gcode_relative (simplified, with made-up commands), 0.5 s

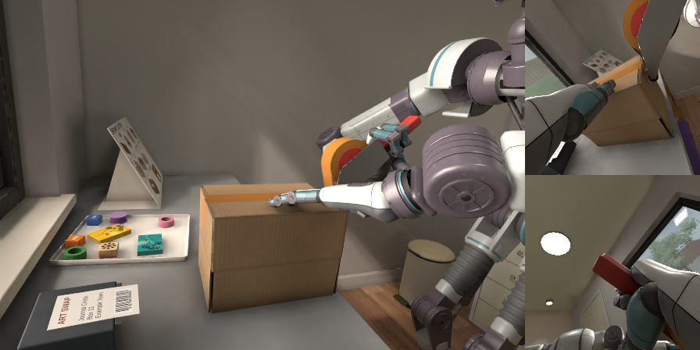R 480 75 1098, 9 98 15, 53 -17 83, 28, tips -11 0 148, 30 50 87, 8 48 80. L 716 169 925, 12 -23 -97, -40 88 -26, 36, tips 72 -128 92, 38 -177 119, 6 -190 125. Base. Camera 997 587 1177, -33 -91 -25, -94 32 7

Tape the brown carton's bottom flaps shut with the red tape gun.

T1 G91 G1 X36.1 Y-0.3 Z30.3 A-0.1 B12.5 C-0.3 S30.7
T1 M100 (middle) -0.3 0.2 1.0
T2 G91 G1 X0.0 Y0.0 Z0.0 A0.0 B0.0 C0.0 S20.7
T2 M100 (middle) -0.5 0.7 0.9
